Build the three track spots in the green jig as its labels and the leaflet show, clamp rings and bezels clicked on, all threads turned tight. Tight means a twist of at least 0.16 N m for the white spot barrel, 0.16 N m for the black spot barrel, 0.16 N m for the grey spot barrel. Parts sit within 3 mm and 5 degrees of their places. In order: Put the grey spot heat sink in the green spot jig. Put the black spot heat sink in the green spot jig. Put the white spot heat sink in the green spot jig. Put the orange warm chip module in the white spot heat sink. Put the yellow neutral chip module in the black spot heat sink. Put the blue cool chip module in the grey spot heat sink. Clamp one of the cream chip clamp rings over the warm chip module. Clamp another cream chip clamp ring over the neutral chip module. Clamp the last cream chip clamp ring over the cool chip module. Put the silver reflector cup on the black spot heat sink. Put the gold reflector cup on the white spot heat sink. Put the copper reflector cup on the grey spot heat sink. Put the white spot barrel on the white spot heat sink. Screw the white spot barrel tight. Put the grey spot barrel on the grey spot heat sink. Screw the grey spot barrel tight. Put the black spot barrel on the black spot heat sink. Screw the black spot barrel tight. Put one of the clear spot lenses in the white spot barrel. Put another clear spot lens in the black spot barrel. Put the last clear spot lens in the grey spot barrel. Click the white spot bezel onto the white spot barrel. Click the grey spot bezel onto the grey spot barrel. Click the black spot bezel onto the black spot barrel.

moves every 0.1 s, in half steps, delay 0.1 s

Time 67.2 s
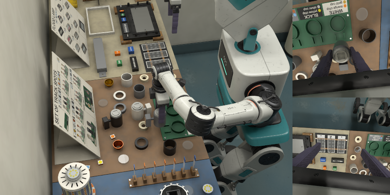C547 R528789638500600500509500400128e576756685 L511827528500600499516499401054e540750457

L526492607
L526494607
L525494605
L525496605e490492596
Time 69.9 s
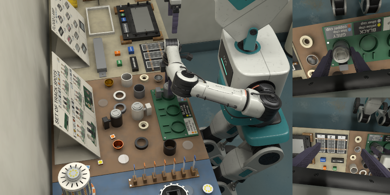C547 R528789638500600500509500400128e576756685 L523841578500600500517500401054e531757505

hold
hold
hold
L500488500
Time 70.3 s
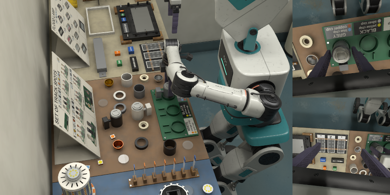C547 R528789638500600500509500400128e576756685 L523841578500600500517500401065e531757505

L500470500
L496444496500500500504
L485420490
L464422477
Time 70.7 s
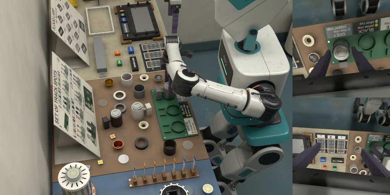C547 R528789638500600500509500400128e576756685 L523834578500600500517500401065e532754504

L438444459499500502500
L418470445e500488464
L410486439498500504500
L410496439
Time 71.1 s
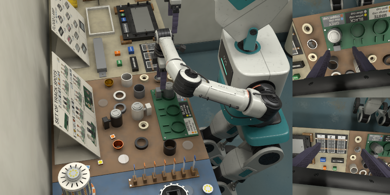C547 R528789638500600500509500400128e576756685 L508821568499600500517500401069e532749496

L409502440500498504500
L407506440500498504500
L408506438499500506500
L409506440
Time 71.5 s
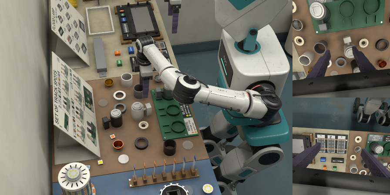C547 R528789638500600500509500400128e576756685 L491821557497600500517500401069e531751492

L409508440498500504500
L411512441498498504500
L414518443
L434526458500500504500
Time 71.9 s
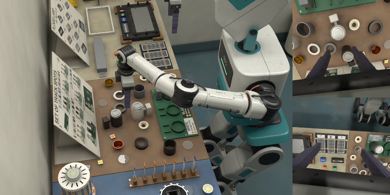C547 R528789638500600500509500400128e576756685 L471823543495600499517500402069e530756493

L463534479
L487530495
hold
hold
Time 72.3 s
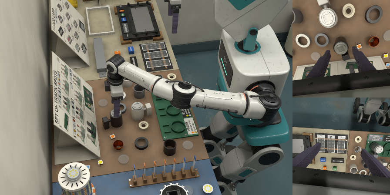C547 R528789638500600500509500400128e576756685 L462830537494600499517500401069e529762496

hold
L500500500
L500504500
L500520500
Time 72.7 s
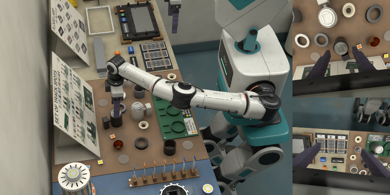C547 R528789638500600500509500400128e576756685 L462830537493600499517500402069e529762496

L499536502500498500500
L500544500
L502542501
L500534500
